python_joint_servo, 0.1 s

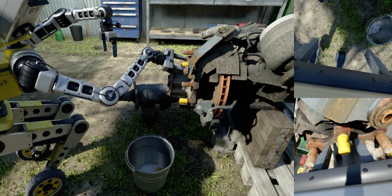R joints 58 29 -26 71 -9 -63 84, 709 -421 718, 80 -52 -28, -57 -57 -58, 55. L joints 115 -5 -95 58 -65 97 -117, 461 -68 742, 0 0 -100, 0 -100 0, 110. Torso joints 27. Camera 5 -991 1096, 51 65 -56, 78 -62 0
right.servo_j([1.015, 0.510, -0.460, 1.238, -0.149, -1.094, 1.465])
right.gripper.move(0.055)
left.servo_j([2.015, -0.079, -1.661, 1.020, -1.128, 1.697, -2.034])
left.gripper.move(0.110)
torso.move(0.027)

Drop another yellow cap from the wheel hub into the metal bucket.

right.servo_j([1.041, 0.500, -0.459, 1.159, -0.147, -1.037, 1.460])
